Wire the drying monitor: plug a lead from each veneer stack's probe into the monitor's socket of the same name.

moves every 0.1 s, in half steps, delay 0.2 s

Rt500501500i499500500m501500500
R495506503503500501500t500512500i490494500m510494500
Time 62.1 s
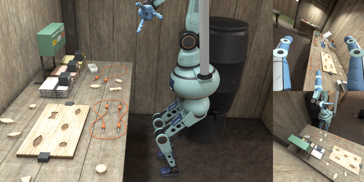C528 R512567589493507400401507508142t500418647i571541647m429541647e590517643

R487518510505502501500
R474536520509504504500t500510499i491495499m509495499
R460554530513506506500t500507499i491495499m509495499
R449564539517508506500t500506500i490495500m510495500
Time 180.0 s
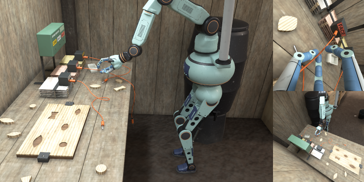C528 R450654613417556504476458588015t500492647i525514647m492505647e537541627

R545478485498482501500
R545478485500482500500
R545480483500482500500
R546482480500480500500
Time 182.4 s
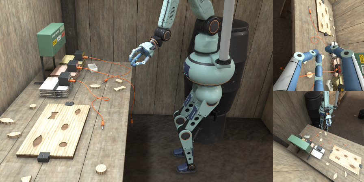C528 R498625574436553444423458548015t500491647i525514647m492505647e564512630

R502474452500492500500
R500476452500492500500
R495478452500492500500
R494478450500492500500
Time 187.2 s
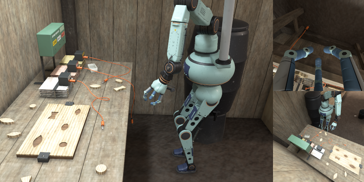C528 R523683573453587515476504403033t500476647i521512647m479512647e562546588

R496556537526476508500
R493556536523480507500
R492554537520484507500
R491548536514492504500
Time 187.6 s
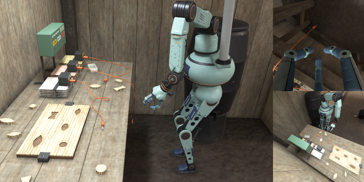C528 R522694580445581522491521402033t500476647i521512647m479512647e561556584

R488548535510498501500
R487546533505502501500
R485546534504506500500
R487542533502508499500
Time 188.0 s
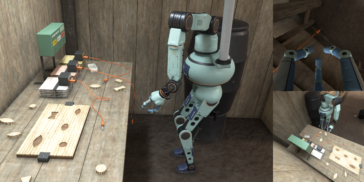C528 R519706588442577527495530405033t500476647i521512647m479512647e556572582

R488538530502508499500
R490530522
R492518514500504500500
R497508506500502500500
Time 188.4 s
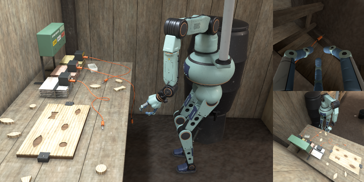C528 R516714595444577531491532406033t500476647i521512647m479512647e552580584

hold
hold
R497506502t500501500i499499500m501500500
R491514505499500498500t500507498i492495497m508495497
R485526506497500495500t500501500i499499500m501499500
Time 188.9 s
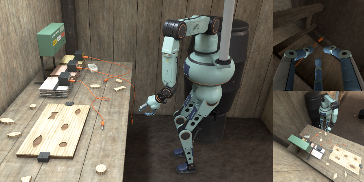C528 R515715595444577532490532406033t500476647i521512647m479512647e551581585

R479536508494500494500t500509496i489493495m511494495
R474544511494500494500t500499501i502501501m498501501
R472546512494500494500
R472546512493500495500
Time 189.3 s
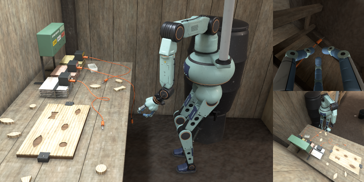C528 R512721597447579530491530405018t500482645i514508644m486508644e546587589

R474546511493500495500
R474544511494500494500
R474538511495500496500
R477534511495500496500
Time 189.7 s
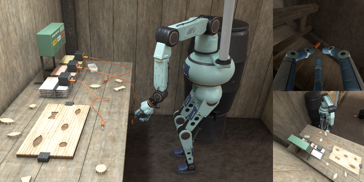C528 R506732600450583527492526404026t500479647i518510646m481510646e541595594

R478526510
R482520508
R483512507
R490506506
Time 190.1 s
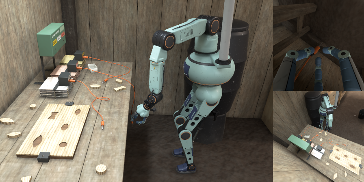C528 R501739602452584525492524403026t500479647i519510646m481510646e539601598

R493502504
hold
hold
hold
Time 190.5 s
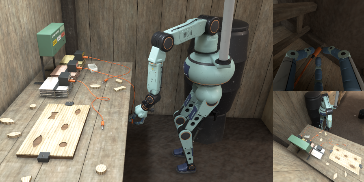C528 R499740603452584525492524403026t500479647i519510646m481510646e538602600

R501502502
R500504504
hold
hold
hold
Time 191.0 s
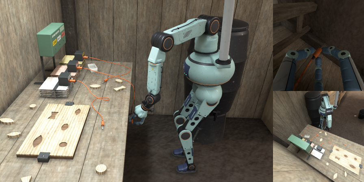C528 R499740604452584525492524403026t500479647i519510646m481510646e538602600

Rt500510501i498499501m506497501
hold
Rt500511499i498499500m506497501
Rt500511497m507496500
Rt500515494m507495499
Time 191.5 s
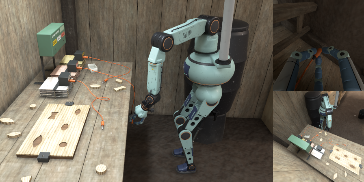C528 R499740603452584525492524403017t500487648i517510647m485509648e538602600

Rt500517492m508493498
Rt500518490m509491496
hold
Rt500506496
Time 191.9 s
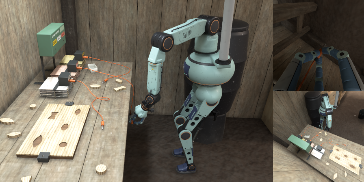C528 R499740603452584525492524403012t500500643i517509647m481513652e538602600

Rt500496501
hold
hold
hold
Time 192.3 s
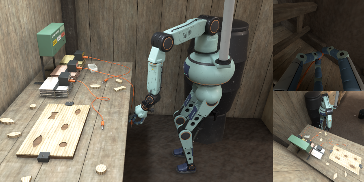C528 R499740603452584525492524403012t500500643i517509647m479510652e538602600

hold
hold
hold
Rt500495503m506498497
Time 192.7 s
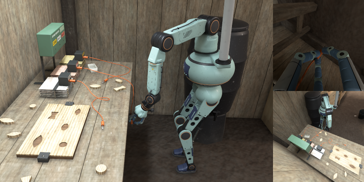C528 R499740603452584525492524403013t500497644i517509647m480510652e538602600

Rt500492505m515493494
Rt500490505
hold
Rt500503499m510494495
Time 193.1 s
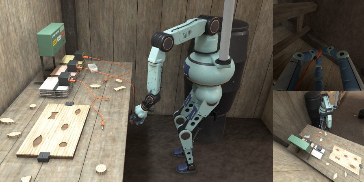C528 R499740603452584525492524403016t500486649i517509647m487509649e538602600

Rt500513494m508495495
Rt500521489m508495495
hold
Rt500510495
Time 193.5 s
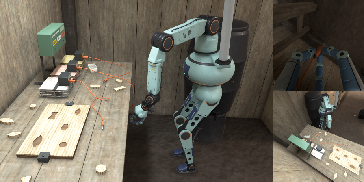C528 R499740603452584525492524403013t500488648i517509647m494512647e538602600

Rt500510495
Rt500512495
Rt500514494
Rt500515493
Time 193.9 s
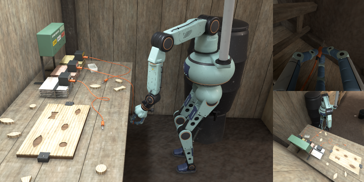C528 R499740603452584525492524403013t500491647i517509647m495515647e538602600

R503498498499500498500t500515493
R509496495
R517494493497502495500
R522490490495504491500
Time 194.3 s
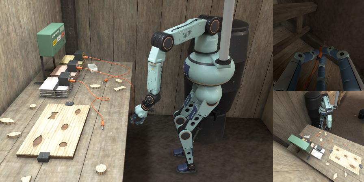C528 R499740603453585525492524403013t500493647i517509647m495517647e538602600

R531482486493506488500
R540476481489510485500
R545472478485514483500
R546466475484518481500
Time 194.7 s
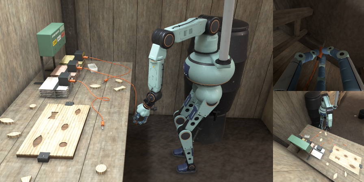C528 R506736600461590521489519402013t500494647i517509647m494517647e538595598

R545460474481522479500
R539458472478524478500
R533458474477524481500
R526458478478526483500
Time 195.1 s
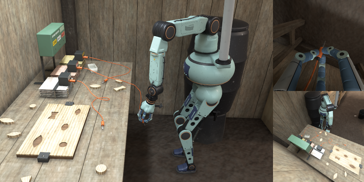C528 R516729594477597513477507403013t500494647i517509647m494517647e538583598

R520458479478528483500
R516458479477528484500
R515458482477528484500
R513458483477528484500
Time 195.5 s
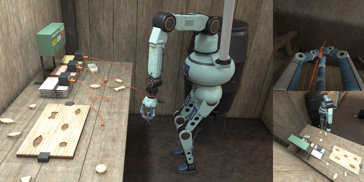C528 R521721589489599502461497408013t500494647i517509647m494517647e538575600

R510458482478528485500
R508458486478528485500
R507454484476528486500
R505452485476528486500
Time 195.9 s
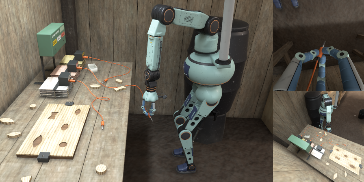C528 R524710584500599484439487422013t500494647i517509647m494517647e536564607

R505452485476528486500
R505452488477528488500
R505450488475528489500
R503450489474528487500
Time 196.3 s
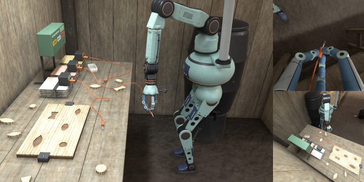C528 R525700581504594466423481439013t500494647i517509647m494517647e535556613

R501452490474528487500
R499452491475528489500
R499452494475528489500
R499450494475528489500
